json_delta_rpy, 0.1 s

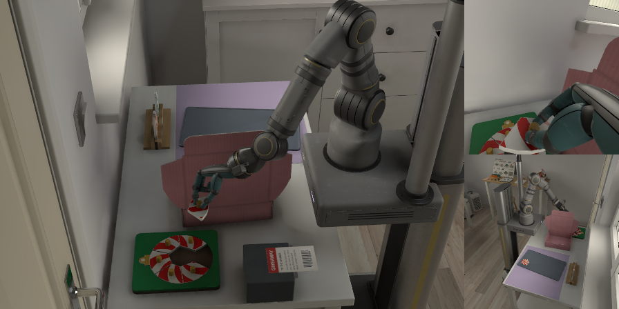R 456 187 187, 40 43 -81, 74 -67 1, 2, tips 13 29 105, 14 50 106, 6 38 53. Base. Camera 439 1242 1200, -4 -77 -64, -100 6 -1

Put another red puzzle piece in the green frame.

{"arm": {"position": {"x": -0.2, "y": 1.5, "z": -22.4}, "rotation": {"roll": -0.4, "pitch": 0.3, "yaw": 2.2}, "grip": 0.00}}
